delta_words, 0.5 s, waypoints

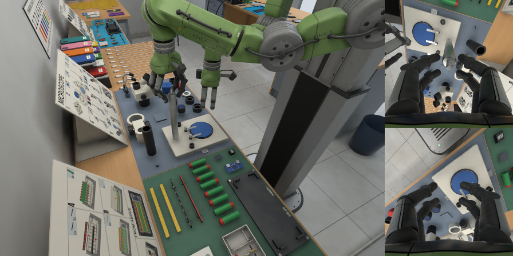R 65 485 646, -2 100 -1, -14 -1 -99, 42, tips 19 -29 147, 18 29 147, -18 29 146, -18 -29 147. L -77 387 560, 0 100 0, -80 0 -60, 34, tips 19 25 147, 18 -25 147, -18 -25 146, -18 24 147. Base. Camera 614, 0 70 72, 100 0 0

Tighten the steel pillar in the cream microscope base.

R right 0 ccw 1 close 1t500500500i500500500m500500500r500500500 L left 6 near 19 ccw 68 open 1t500500500i500500500m500500500r500499500 B500500500
